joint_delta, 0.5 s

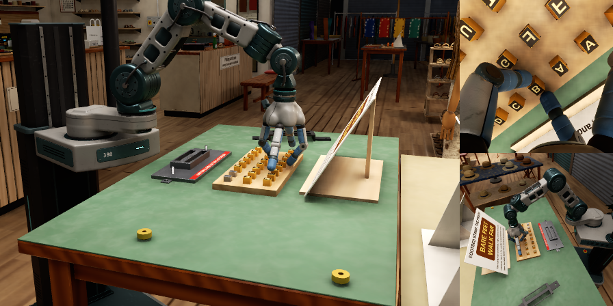R joints -23 -5 32 93 0 55 3, 584 270 38, 0 0 -100, 90 43 0, 22, tips 0 -21 157, 123 0 139, 0 20 157, -123 0 139. Torso joints 577. Base. Camera 1358 -717 400, -68 69 -27, 71 70 0

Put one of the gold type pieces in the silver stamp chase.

R500500502501500496500494t500503500i502500499m500497500r498500499 B500500500
